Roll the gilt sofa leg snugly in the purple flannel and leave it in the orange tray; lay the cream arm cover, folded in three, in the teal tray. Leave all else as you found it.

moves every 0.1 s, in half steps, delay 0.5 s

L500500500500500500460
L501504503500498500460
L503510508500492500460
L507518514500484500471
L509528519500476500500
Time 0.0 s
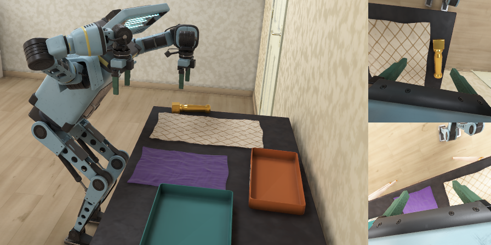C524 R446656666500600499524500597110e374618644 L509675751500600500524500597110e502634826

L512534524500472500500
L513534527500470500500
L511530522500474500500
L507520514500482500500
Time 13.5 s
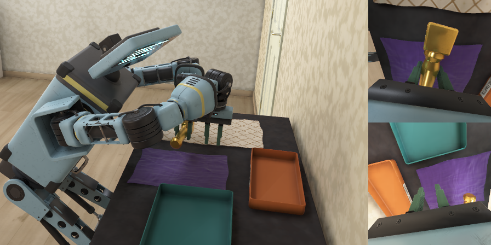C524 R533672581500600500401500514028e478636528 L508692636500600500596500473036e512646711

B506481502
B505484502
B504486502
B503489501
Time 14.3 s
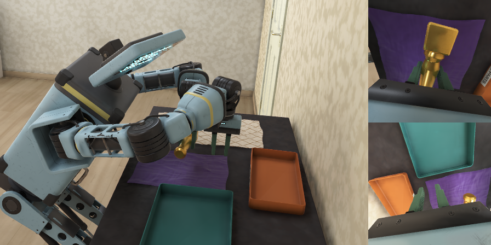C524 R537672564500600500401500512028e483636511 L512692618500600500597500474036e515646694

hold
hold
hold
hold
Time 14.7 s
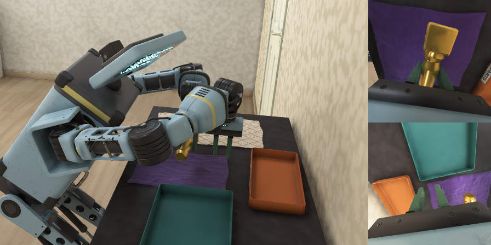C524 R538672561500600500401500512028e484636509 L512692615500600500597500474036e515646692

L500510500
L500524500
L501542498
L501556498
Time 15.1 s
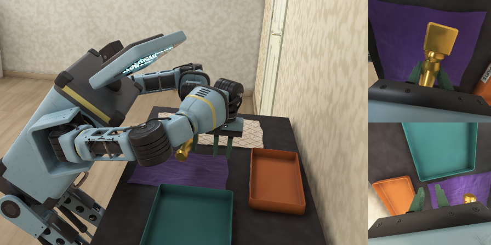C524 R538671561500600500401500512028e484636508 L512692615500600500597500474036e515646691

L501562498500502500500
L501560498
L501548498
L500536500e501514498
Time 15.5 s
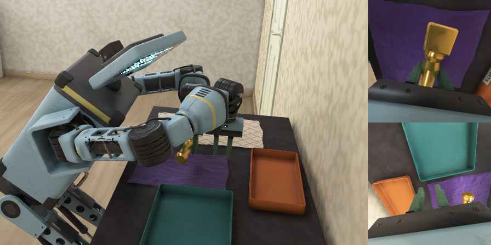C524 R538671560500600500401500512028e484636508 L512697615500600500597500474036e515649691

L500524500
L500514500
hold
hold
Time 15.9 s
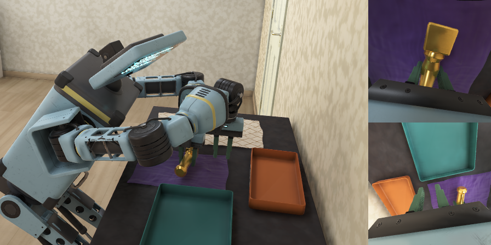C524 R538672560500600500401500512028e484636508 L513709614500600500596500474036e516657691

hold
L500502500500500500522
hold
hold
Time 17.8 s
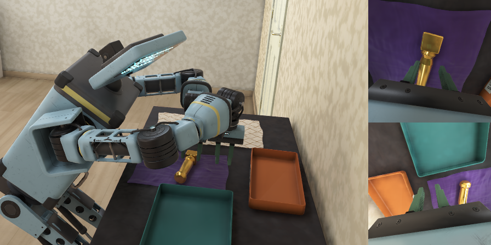C524 R541684571500600500401500513028e490642515 L519700619500600500597500476034e515652696

R502534516 L564504544501492498500e496502516
R502524512 L546502530501496498500e496496509
R500514506 L526500515
L510500506
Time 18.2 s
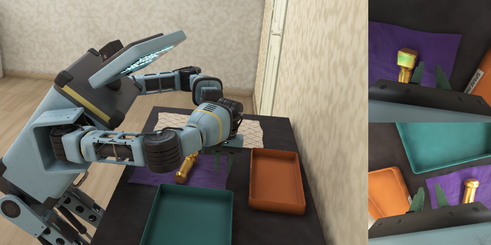C524 R542695576500600500401500513028e492646517 L537701631500600500598500482028e513653704

L501502503500498500500
hold
hold
R500500500 L501502498
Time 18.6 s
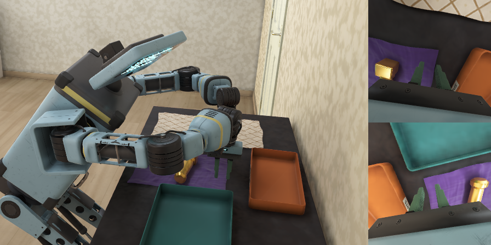C524 R542701579500600500401500512028e493648519 L549701639500600500599500487028e512653706

hold
hold
R500502500e499494502 Le497490501
Re499490502
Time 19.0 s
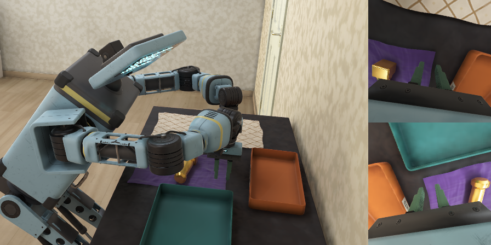C524 R542701579500600500401500512028e493648519 L549702639500600500599500488028e512654706

Re499488502 Le496486500
R500504500e499490502 L497506501e495486502
Re498484504 Le496482500
Re499484502 Le496486500
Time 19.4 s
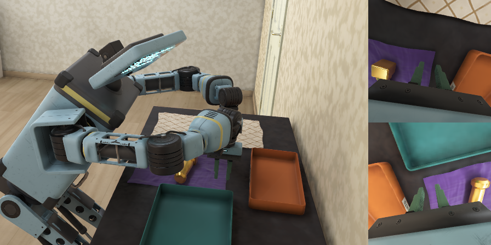C524 R542702579500600500401500512028e493648519 L549702639500600500599500488028e512653706

R500502500e498482504 Le496482498
Re498482504 Le496482498
R500502500e498484504 Le496482498
Re498484504 Le496484498
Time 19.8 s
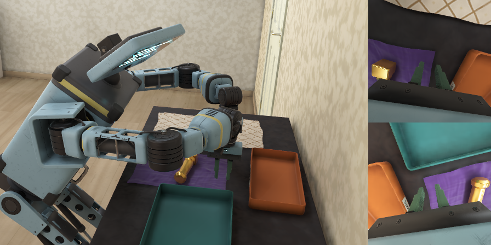C524 R542702579500600500401500512028e493645519 L549702639500600500599500488028e511650706

Re498484504 Le495482496
Re498482506 Le495480496
R502502501500502500500e497478507 Le495478496
R500504500e497480507 L498504499e495480496
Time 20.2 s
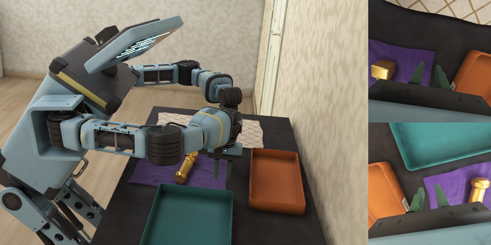C524 R542702579500600500401500512028e492641520 L549702639500600500599500488028e511646706

Re495480507 Le493480495
Re495478507 Le493476495
Re494478508 Le493476495
R500502500e494480508 Le492478492
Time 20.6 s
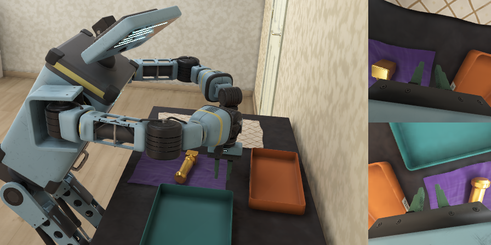C524 R542702579500600500401500513028e492637521 L549702639500600500599500488028e510642705

Re493478512 Le490476492
Re492476514 Le489474489
Re491476516 Le488474488
R500500500e491476518 Le486474486
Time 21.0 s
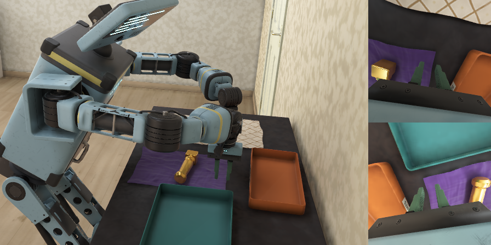C524 R542702579500600500401500513028e491633522 L549702639500600500599500488028e509638704

Re489476521 Le485472483
Re486476522 L500500500e483472482
R500500500e487480521 L500498500e483478482
R500500500e488484519 Le485482485
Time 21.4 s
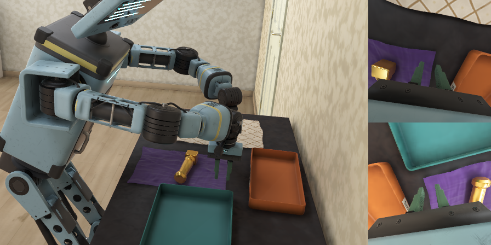C524 R542702579500600500401500513028e490627526 L549702639500600500599500488028e506632701

R500500500e489488515 Le488486488
R502496501e492488514 L500496500e489488489
Re494490510 Le492490492
R502494501
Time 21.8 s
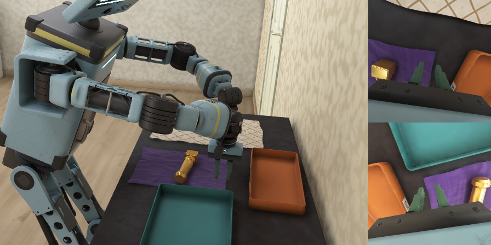C524 R542702580500600499401500513028e487622530 L549702639500600500599500488028e503626697

hold
hold
R503496499501500498500
hold
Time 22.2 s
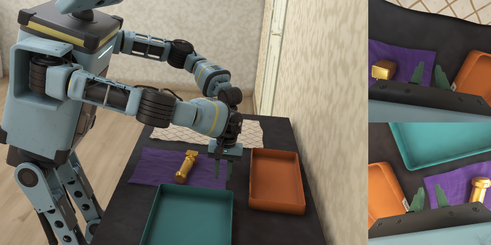C524 R542702579500600499401500513028e485620534 L549702639500600500599500488028e501623694

hold
hold
R504508502 L504506502
R510520502 L507516503501502498500
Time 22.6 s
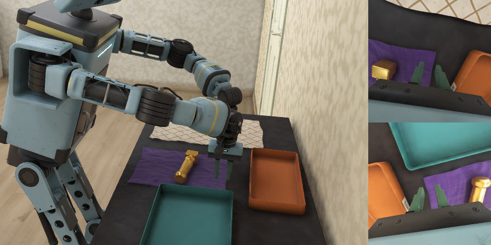C524 R542702580500600500401500513028e485620534 L549702639500600500599500488028e501623694

R512534503 L509528504
R512542503 L511536505
R508542501e497526529 L507538503
R506536500e495520524 L504534502
R504524502 L500524500
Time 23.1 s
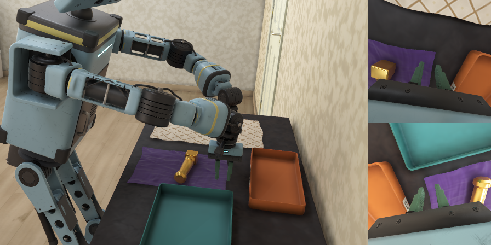C524 R543704580500600500401500513028e485622535 L550704640500600500599500487028e501624693

R498522499 L497522501
hold
hold
hold
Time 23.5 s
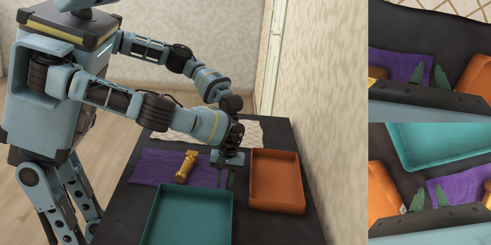C524 R544712580500600500401500513028e485627539 L552710640500600500599500487028e500628691

hold
R502502501
R502502501500500500472 L500504500498500499472
L500502500
hold
L504502500501500498500
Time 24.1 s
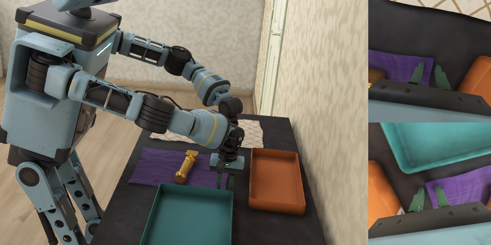C524 R544715580500600500401500512028e485629542 L551713640500600500599500487028e499630689

R501504498
hold
hold
hold
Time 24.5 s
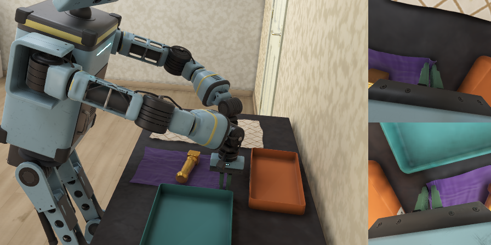C524 R544715580500600500401500512002e485629542 L551713640500600500599500487002e499630690

R496488498500506500500 L499492502500506500500
R491470501500512500500 L494478504500510500500
R479442504500516500500 L484456507500514500500
R462424508500518500500 L472442510500518500500
R447418513500514500500e494442448 L460438512500514500500
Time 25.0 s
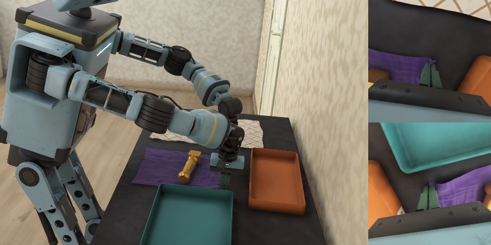C524 R544715580500600500401500512002e485629542 L551713640500600500599500487002e499630689

R432424517499508502500e492444451 L453444513
R420438521e490452457 L446454516501502503500
R408456523e487464462 L439466518
R404472523e489476469 L434478518
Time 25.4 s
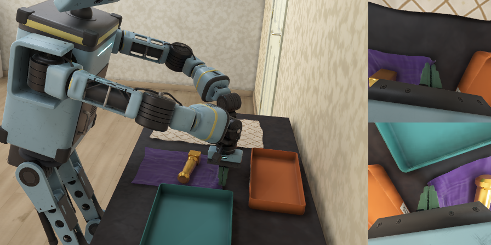C524 R540704581501600500403501523002e484622534 L548705641501600500597499477002e500625696

R401494524e491490479 L429494520
R406522524 L427514520
R419540523 L434522518e484502534
R437562517499500502500 L446536516e488510523
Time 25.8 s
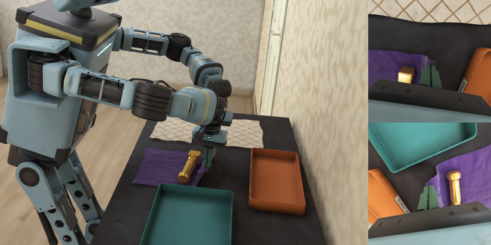C524 R524690586501600500404501527002e482611524 L537695644500600500597500474002e498618707

R459572511 L463538511
R481570505 L481538505
R497558501 L495532502
R503542499 L500526500
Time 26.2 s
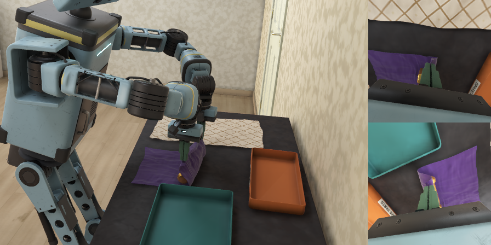C524 R505693591501600500404501527002e481612521 L522696648500600500597500474002e495618716

R501528498500500500522 L500518500500500500522
R496512500 L497508501
R492500503 L493498501
R490478502 L490478502
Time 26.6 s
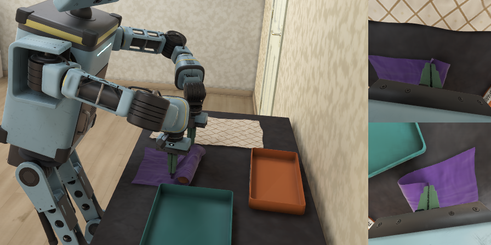C524 R499707593500600500404500527002e481621524 L517704650500600500597500474002e493622718

R492460503e503472497 L494460504
R498448510 L506442511
R510444517499500502540 L524430521500500500504
R526460530500500504540 L550434536
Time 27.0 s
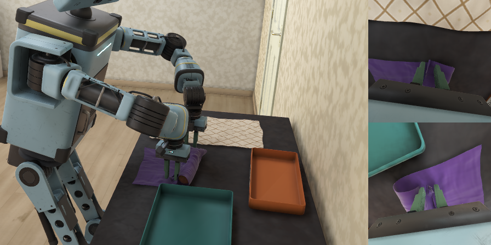C524 R498711593500600501404500526024e481623524 L516706650500600500597500474024e493623717

R541480541501500507540 L576444553e491464522
R549496548501500507532 L593452562e493468517
R554500553502500505500 L598452567
R550506551502500505500 L594458565
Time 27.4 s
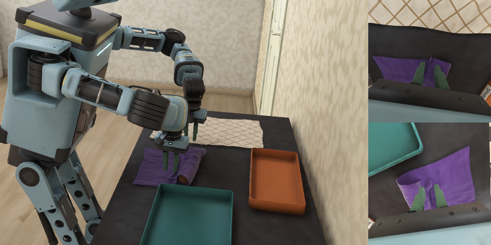C524 R498701595500600500404500527024e482617524 L517695652500600500597500474025e492617721

R547504548502500505500 L588460560
R537504537503500503500 L568470545
R522502524501500503500 L544480529
R511500511 L521490513
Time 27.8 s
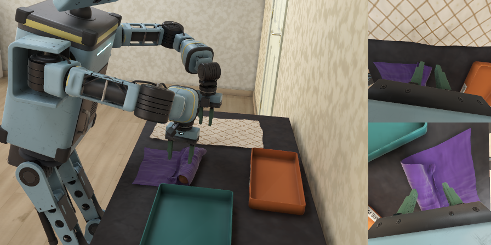C524 R508699605495600501404495527064e485618535 L535683665500600500597500474028e491611725

hold
L500500500
hold
R501502498502500501500
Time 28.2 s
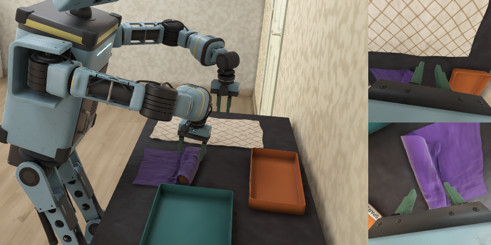C524 R516699613492600502404491527070e487621545 L550676675499600499597500474028e492609724

R502506501503500508500
R500512500506500518500
R497522501509500532500
R497530503511500541500
R491534507513500542500
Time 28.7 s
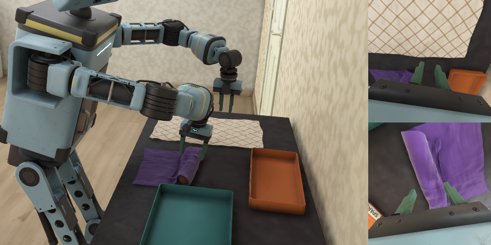C524 R516699613492600502404491526070e487621546 L551676675500600500597500474028e492609723

R487534505513500538460
R490528504509500530460
R495522502507500520460
R500514500502500510473
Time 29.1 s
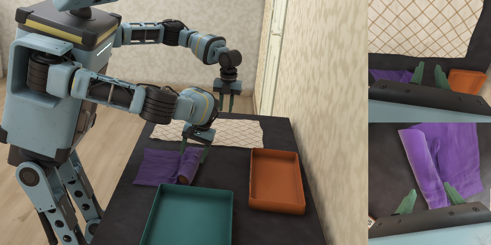C524 R516703613474596507407473526070e486628551 L551676675500600500597500474028e492609723

R503514497
R503514497495500491500
R503514497492502482500e511486459
R501512498489502469500e513476438
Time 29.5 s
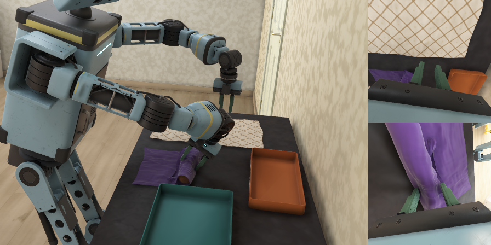C524 R514709614452587514417450523047e484635560 L551676675500600500597500474028e492609723

R497510497485504459500e510470433
R496510498483504452500e509464441
R494510498481504442500
R493510497480504438500
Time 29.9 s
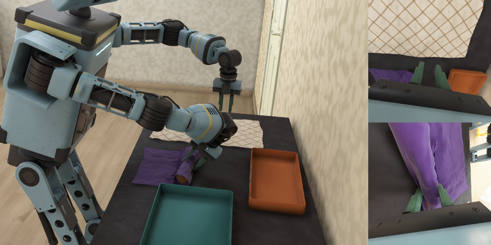C524 R513710614450585514417448521038e484635561 L550676675500600500597500474028e492609723

R492512494479504435500
R492514494479502435500
R493516495479500435500
R494518493480502438500
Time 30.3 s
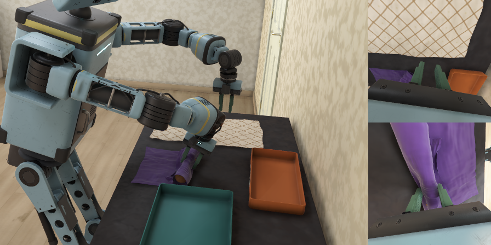C524 R513709615476597507406475525038e486627549 L550676675500600500597500474028e492609723

R495518491480502438500
R494518493480500438500
R493516495481500440500e484556559
R493512497485500448512e478576537
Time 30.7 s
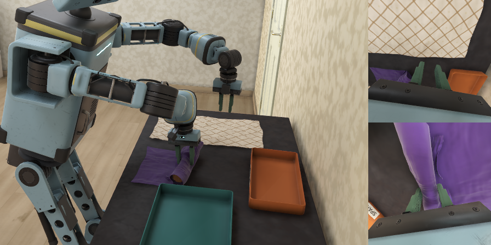C524 R511708615523597494406523526038e488619551 L550676675500600500597500474028e492609723

R494508498489500463500e478570517
R490506498495500481500e486546503
R486502498501500503500
R480494501506500526521
